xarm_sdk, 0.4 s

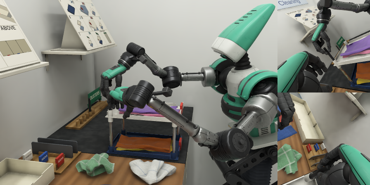R 664 78 256, 12 3 -99, 89 44 12, 3, tips 15 35 124, 24 53 125, 6 53 125, -10 42 58, -22 41 53. L 611 247 248, 19 -50 -84, -31 78 -54, 31, tips 15 -24 124, 21 -69 126, 4 -70 125, -13 -71 122, -28 -73 109. Base. Camera 604 1191 556, -5 -97 -25, -100 5 0
right.set_servo_cartesian([664.1, 78.3, 256.3, 173.0, 1.5, 116.2])
right.set_gripper_position(27)
right.move_thumb(15.0, 35.5, 123.5)
right.move_index(23.6, 53.5, 125.4)
right.move_middle(5.7, 53.5, 125.4)
right.move_ring(-9.9, 42.3, 58.3)
right.move_little(-21.5, 41.0, 52.9)
left.set_servo_cartesian([611.1, 247.3, 248.0, -147.4, -0.5, -158.7])
left.set_gripper_position(277)
left.move_thumb(15.0, -23.6, 124.4)
left.move_index(20.9, -69.4, 125.6)
left.move_middle(3.9, -70.2, 125.4)
left.move_ring(-12.6, -70.6, 121.6)
left.move_little(-27.8, -72.6, 109.5)
base.move(0.0, 0.0, 0.0)

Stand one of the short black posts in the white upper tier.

right.set_servo_cartesian([665.4, 77.7, 255.8, 173.3, 1.5, 116.2])
right.set_gripper_position(47)
right.move_thumb(15.0, 34.4, 123.6)
right.move_index(23.7, 54.5, 125.4)
right.move_middle(5.7, 54.5, 125.4)
right.move_ring(-10.0, 42.4, 57.6)
right.move_little(-21.2, 41.2, 52.8)
left.set_servo_cartesian([611.7, 247.3, 247.8, -147.4, -0.5, -158.7])
left.set_gripper_position(273)
left.move_thumb(15.1, -23.6, 124.5)
left.move_middle(3.9, -70.2, 125.5)
left.move_little(-27.8, -72.4, 109.5)
